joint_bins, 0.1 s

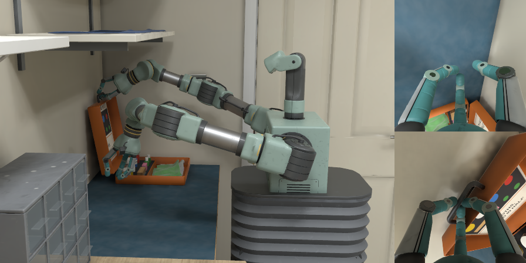R joints 111 43 -93 42 -110 55 -12, 785 -510 351, 87 -11 -48, -48 -1 -88, 8, tips 0 -15 146, 9 7 145, -8 6 145. L joints 106 0 -101 69 -117 93 71, 616 -61 137, 34 0 -94, 82 49 29, 23, tips 0 35 147, 10 -6 146, -10 -6 147. Torso joints 313. Base. Camera 220 1560 643, 7 -98 -21, -100 -7 0

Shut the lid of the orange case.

130 135 127 141 124 129 134 0 128 128 128 128 128 128 128 128 128 128 128 128 128 128 128 128 41 128 128 128 128 128 128 128 128 128 128 128 128 128
